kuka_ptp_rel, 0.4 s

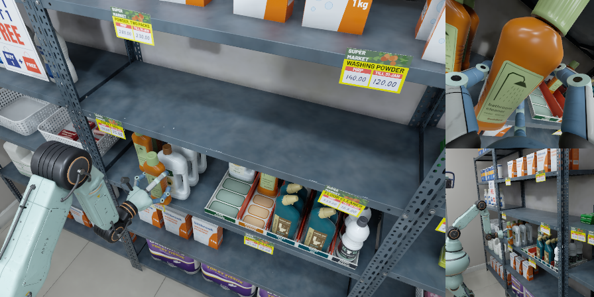R joints -3 41 132 11 -89 90, 582 -18 172, 99 -14 1, -14 -99 -2, 91, tips 0 -56 146, 42 29 146, -46 27 146. Torso joints 313. Base. Camera -35 -557 1071, 66 30 -69, 42 -91 0

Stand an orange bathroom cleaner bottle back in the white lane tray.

PTP_REL {A1 14.12, A2 -1.33, A3 -2.57, A4 -14.19, A5 4.00, A6 1.83}
GRIP(76.0)
